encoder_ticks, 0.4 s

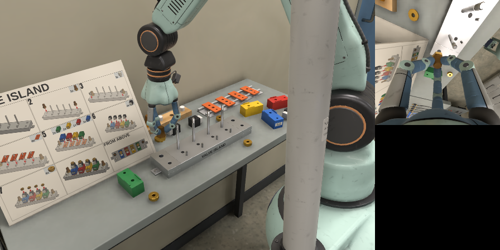R joints -23 14 119 -1 38 -151, 373 168 120, 2 5 -100, -99 11 -1, 14, tips 0 -15 146, 13 8 146, -12 7 146. Torso joints 280. Base. Camera -241 555 586, 66 -52 -54, -63 -78 -3
1792,2210,3398,2032,2481,335,14,0,-15,146,13,8,146,-12,7,146,280,0,0,2048

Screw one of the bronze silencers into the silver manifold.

1778,2241,3418,2038,2433,284,0,0,-9,143,5,3,142,-6,3,143,280,0,0,2048
